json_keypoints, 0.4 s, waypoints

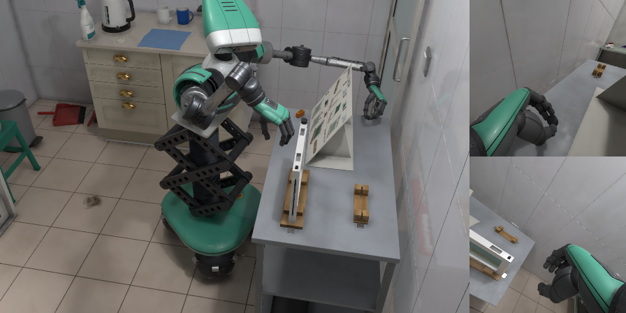R 529 -521 1215, 0 0 -100, 97 25 0, 30, tips 15 25 125, 21 69 125, 4 69 126, -13 70 121, -27 72 109. L 657 288 849, -18 -63 -75, -95 30 -3, 15, tips 15 -29 124, 24 -60 125, 6 -57 126, -10 -42 56, -22 -42 51. Base. Camera 951 -1611 2049, -36 70 -61, 89 45 -1
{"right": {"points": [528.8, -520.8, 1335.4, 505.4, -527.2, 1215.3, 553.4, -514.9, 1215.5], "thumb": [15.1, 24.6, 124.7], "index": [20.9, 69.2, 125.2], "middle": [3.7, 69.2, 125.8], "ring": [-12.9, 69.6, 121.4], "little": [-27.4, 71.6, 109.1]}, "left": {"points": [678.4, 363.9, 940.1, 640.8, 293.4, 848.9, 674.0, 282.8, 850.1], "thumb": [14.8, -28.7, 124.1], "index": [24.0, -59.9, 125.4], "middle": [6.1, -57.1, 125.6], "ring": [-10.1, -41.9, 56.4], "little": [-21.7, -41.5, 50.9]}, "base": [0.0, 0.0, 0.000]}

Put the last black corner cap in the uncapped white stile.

{"right": {"points": [528.6, -520.8, 1335.5, 505.3, -527.2, 1215.4, 553.2, -514.9, 1215.6], "thumb": [15.1, 24.7, 124.7], "index": [20.8, 69.0, 125.8], "middle": [3.7, 68.8, 125.6], "ring": [-13.0, 69.3, 121.1], "little": [-27.3, 71.5, 109.0]}, "left": {"points": [686.3, 357.0, 1009.0, 670.2, 305.9, 901.1, 690.2, 301.5, 902.1], "thumb": [15.8, -42.7, 121.1], "index": [22.7, -53.4, 123.4], "middle": [5.6, -51.8, 123.5], "ring": [-10.1, -42.1, 56.2], "little": [-21.3, -41.5, 50.8]}, "base": [0.0, -0.2, 0.000]}
